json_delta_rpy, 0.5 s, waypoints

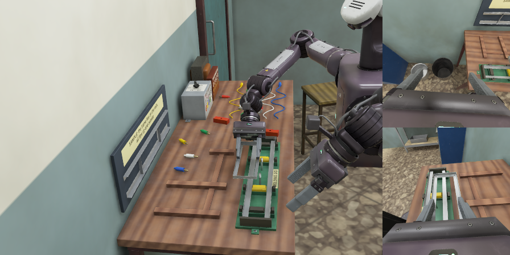R 416 -39 113, -1 82 -58, 100 1 1, 55. L 266 437 302, 68 5 -73, -1 -100 -8, 110. Base. Camera 274 1242 854, 23 -87 -44, -97 -21 -9

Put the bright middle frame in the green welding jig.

{"right": {"position": {"x": -40.7, "y": -21.2, "z": -35.2}, "rotation": {"roll": 0.0, "pitch": 0.1, "yaw": 0.0}, "grip": 0.53}, "left": {"position": {"x": 0.4, "y": -0.1, "z": -0.2}, "rotation": {"roll": 0.1, "pitch": 0.0, "yaw": 0.0}}, "base": {"forward": 0.0, "left": -0.1, "turn_left": 0.0}}
